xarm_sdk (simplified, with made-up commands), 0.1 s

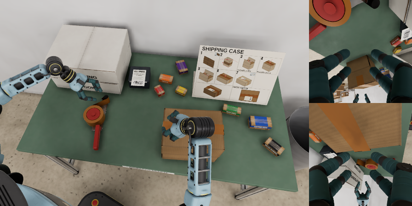R 563 -200 259, 17 53 -83, -98 0 -21, 35, tips 19 -25 131, 19 26 131, -19 25 131, -19 -25 131. L 562 202 208, 18 -53 -83, 98 0 21, 35, tips 19 25 131, 19 -26 131, -19 -25 131, -19 25 131. Base. Camera 223 -336 1062, 43 26 -86, 48 -88 -2
right.set_servo_cartesian([563.4, -199.6, 258.7, -166.0, 31.2, -82.6])
right.set_gripper_position(265)
right.move_thumb(18.7, -25.5, 131.3)
right.move_index(18.6, 25.6, 130.9)
right.move_middle(-18.6, 25.0, 131.1)
right.move_ring(-18.6, -25.4, 131.1)
left.set_servo_cartesian([561.8, 201.7, 208.2, 165.7, 31.5, 82.6])
left.set_gripper_position(264)
left.move_thumb(18.6, 25.3, 130.8)
left.move_index(18.6, -25.6, 130.9)
left.move_middle(-18.6, -25.4, 131.3)
left.move_ring(-18.6, 25.2, 131.2)
base.move(0.0, 0.0, 0.0)

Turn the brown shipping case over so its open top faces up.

right.set_servo_cartesian([563.4, -199.9, 266.1, -166.1, 31.2, -82.7])
right.move_thumb(18.7, -25.2, 131.6)
right.move_index(18.6, 25.9, 131.5)
right.move_middle(-18.6, 25.0, 131.3)
right.move_ring(-18.6, -25.0, 131.5)
left.set_servo_cartesian([561.6, 201.6, 215.6, 165.8, 31.6, 82.6])
left.set_gripper_position(263)
left.move_thumb(18.6, 25.1, 130.8)
left.move_index(18.6, -25.5, 131.2)
left.move_middle(-18.6, -25.8, 131.4)
left.move_ring(-18.6, 25.6, 131.3)
base.move(0.2, -0.2, 0.0)
